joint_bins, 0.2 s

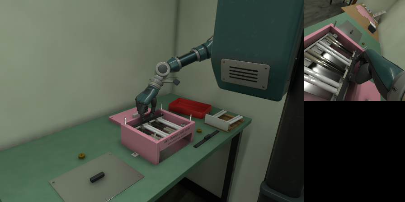R joints 71 48 -101 98 102 -39 -50, 466 -69 901, 0 0 -100, 5 100 0, 21, tips 15 21 124, 15 71 125, 6 44 71, -10 40 63, -21 40 57. Torso joints 808. Camera -114 592 1322, 60 -71 -36, -76 -65 3

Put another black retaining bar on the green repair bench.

129 129 128 129 128 127 129 16 127 129 128 128 127 128 128 128 126 128 128 126 129 129 127 128
